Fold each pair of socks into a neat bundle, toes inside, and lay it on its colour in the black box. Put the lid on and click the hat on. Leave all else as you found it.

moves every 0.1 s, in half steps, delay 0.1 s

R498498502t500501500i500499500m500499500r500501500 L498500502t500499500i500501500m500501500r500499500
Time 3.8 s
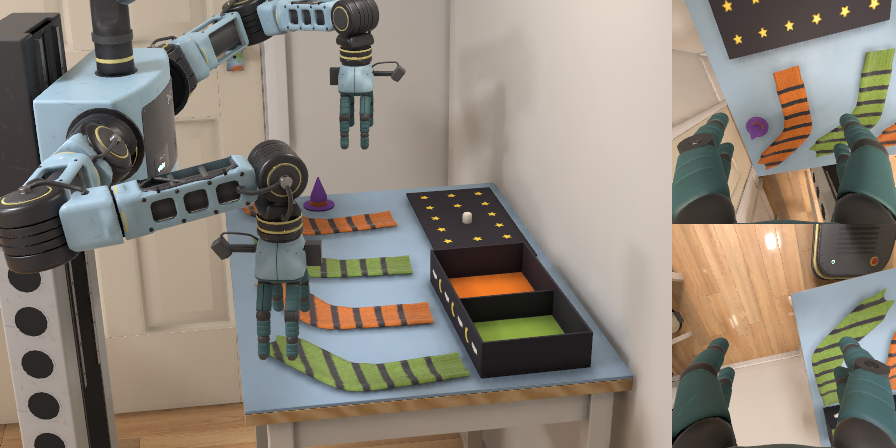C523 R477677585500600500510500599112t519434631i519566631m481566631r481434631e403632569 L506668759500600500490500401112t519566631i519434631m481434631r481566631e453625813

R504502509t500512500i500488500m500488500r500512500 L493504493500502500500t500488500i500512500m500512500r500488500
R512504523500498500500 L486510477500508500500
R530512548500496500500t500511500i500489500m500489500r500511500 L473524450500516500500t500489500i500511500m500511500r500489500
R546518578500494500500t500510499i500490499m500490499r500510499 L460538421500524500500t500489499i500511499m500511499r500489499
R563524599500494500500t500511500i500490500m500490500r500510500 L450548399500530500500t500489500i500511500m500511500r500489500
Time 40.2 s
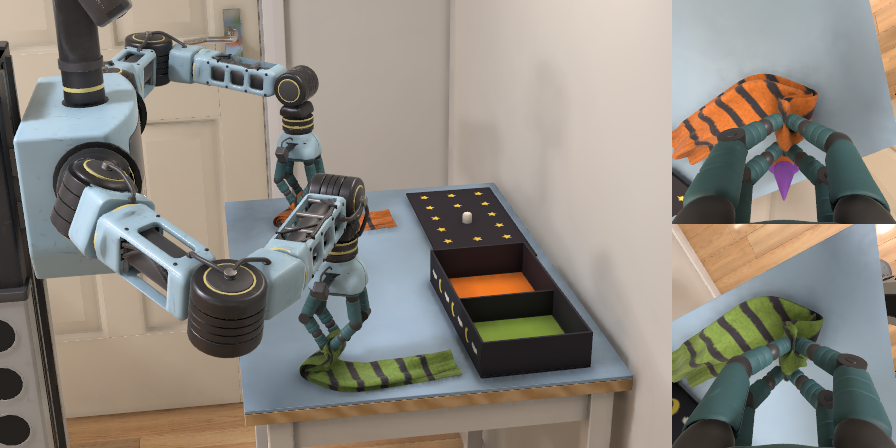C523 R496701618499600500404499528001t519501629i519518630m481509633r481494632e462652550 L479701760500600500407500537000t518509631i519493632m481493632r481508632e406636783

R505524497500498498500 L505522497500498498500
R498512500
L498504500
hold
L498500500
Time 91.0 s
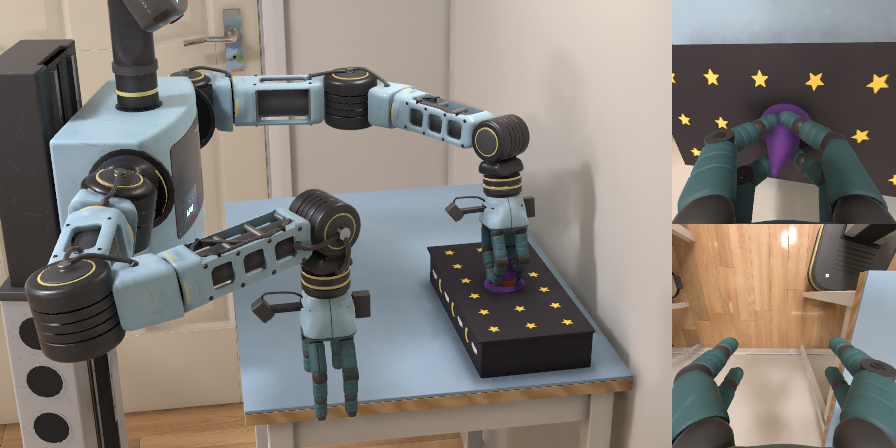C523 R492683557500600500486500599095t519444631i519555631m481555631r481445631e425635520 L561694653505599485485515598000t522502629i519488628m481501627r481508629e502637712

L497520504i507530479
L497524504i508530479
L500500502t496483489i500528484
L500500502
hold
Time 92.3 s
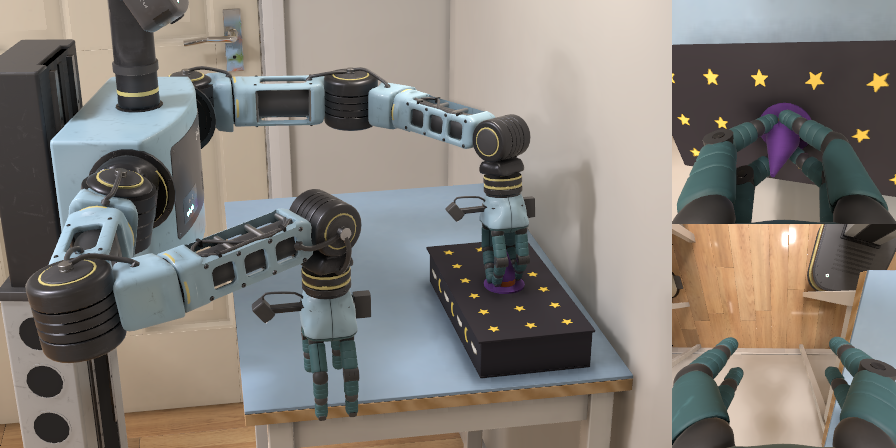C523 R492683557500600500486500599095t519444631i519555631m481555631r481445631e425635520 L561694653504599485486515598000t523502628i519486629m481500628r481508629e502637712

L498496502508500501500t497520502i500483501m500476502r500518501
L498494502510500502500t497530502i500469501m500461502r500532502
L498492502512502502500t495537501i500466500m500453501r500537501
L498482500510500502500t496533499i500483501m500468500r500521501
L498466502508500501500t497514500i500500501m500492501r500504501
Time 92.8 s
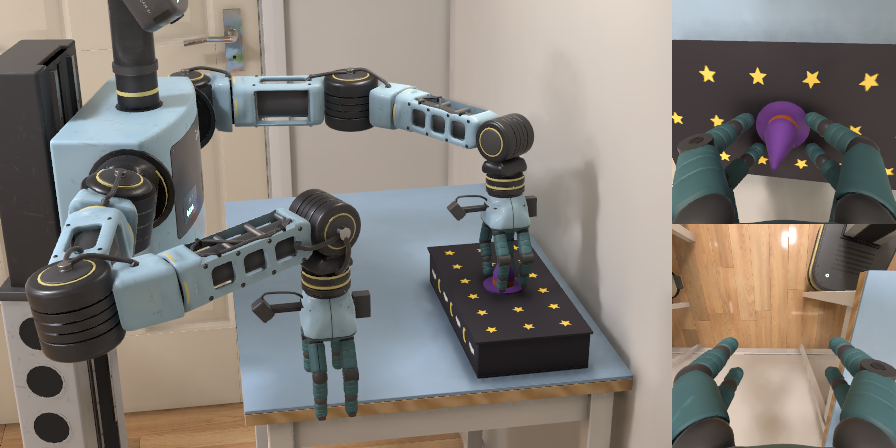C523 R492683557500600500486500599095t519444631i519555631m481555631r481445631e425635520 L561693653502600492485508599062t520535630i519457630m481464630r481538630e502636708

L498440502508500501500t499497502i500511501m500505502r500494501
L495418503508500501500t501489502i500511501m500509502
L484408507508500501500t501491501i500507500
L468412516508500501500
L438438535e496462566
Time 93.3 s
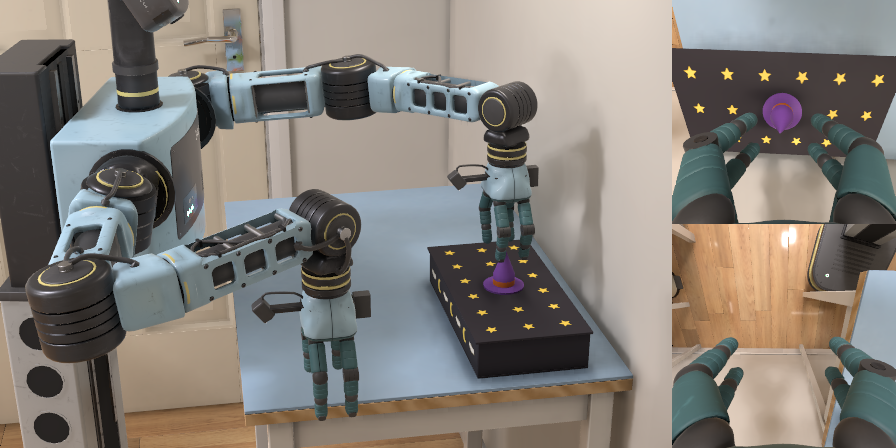C523 R492683557500600500486500599095t519444631i519555631m481555631r481445631e425635520 L561680653501600498485503599055t519536631i519464632m481465631r481536631e501630704

L413466551r500499500
L394486563
L388492566
L390494563
L397494558
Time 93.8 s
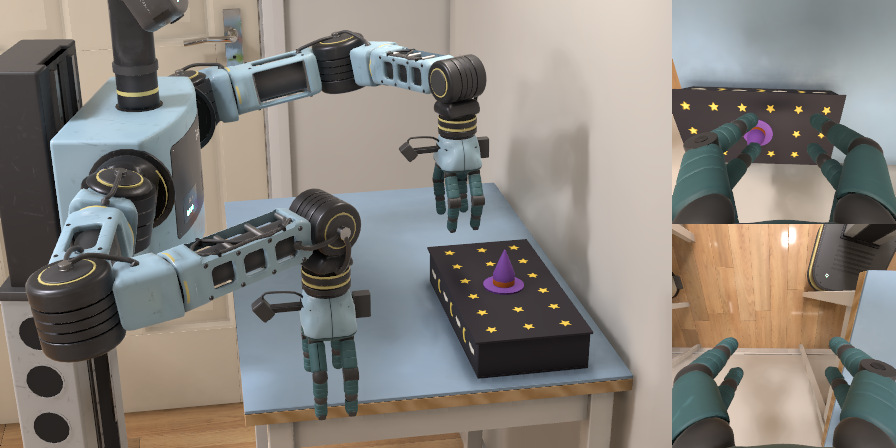C523 R492683557500600500486500599095t519444631i519555631m481555631r481445631e425635520 L541671664502600500485500599053t519534631i519465631m481466631r481535631e498625726

L418496548e469498569
L441498534
L466500518
hold
L493500503
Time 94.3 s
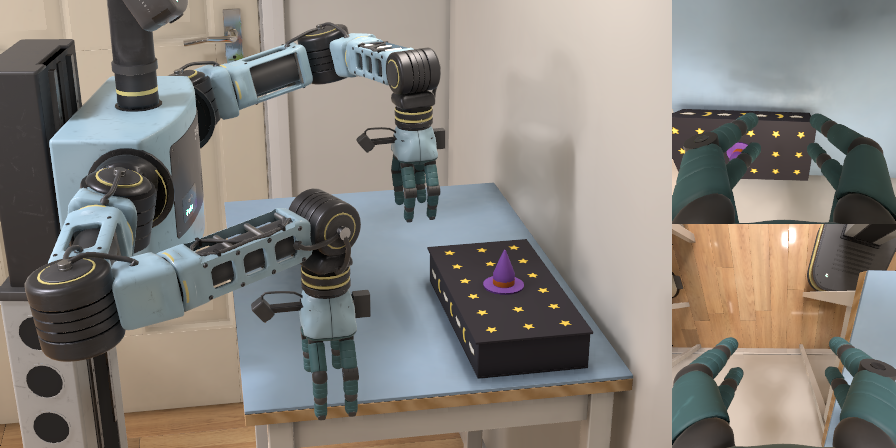C523 R492683557500600500486500599095t519444631i519555631m481555631r481445631e425635520 L527670672501600500485500599053t519534631i519465631m481466631r481535631e492625740

hold
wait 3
L499500504
hold
hold
L497500504
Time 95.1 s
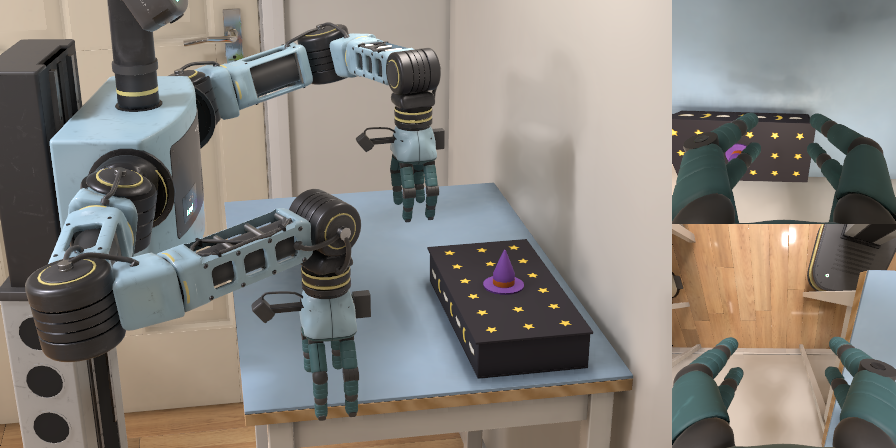C523 R492683557500600500486500599095t519444631i519555631m481555631r481445631e425635520 L526670673500600500485500599053t519534631i519465631m481466631r481535631e492625741

hold
hold
hold
hold
hold
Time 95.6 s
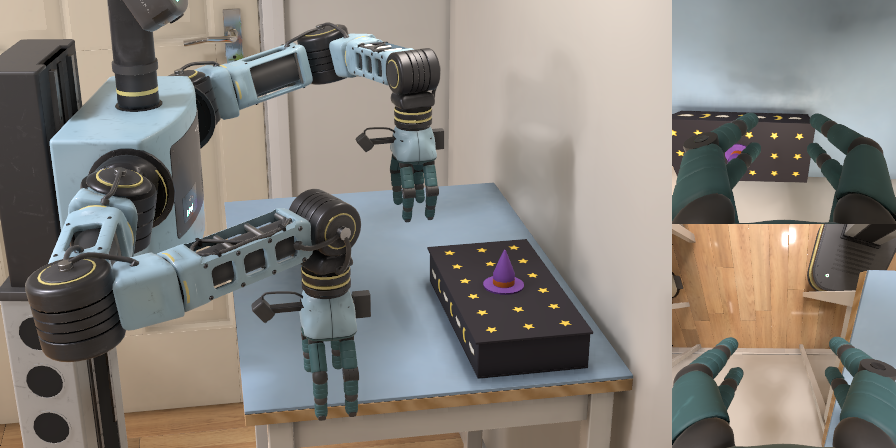C523 R492683557500600500486500599095t519444631i519555631m481555631r481445631e425635520 L526670673500600500485500599053t519534631i519465631m481466631r481535631e492625741

hold
hold
hold
hold
hold
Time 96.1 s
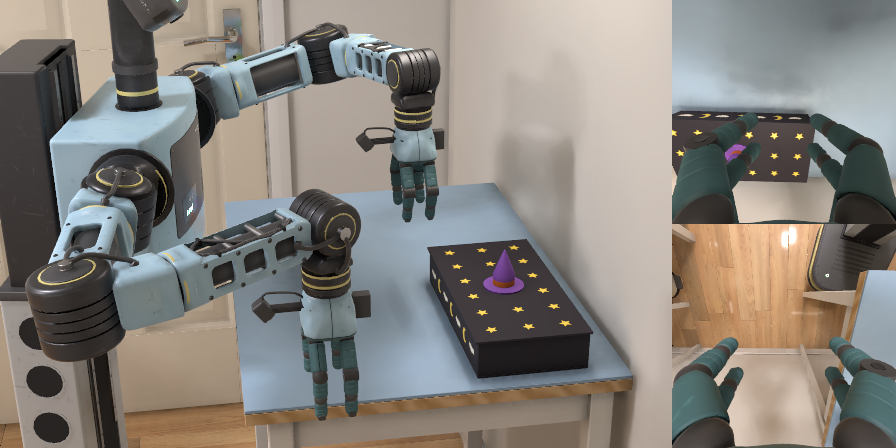C523 R492683557500600500486500599095t519444631i519555631m481555631r481445631e425635520 L526670673500600500485500599053t519534631i519465631m481466631r481535631e492625741

done
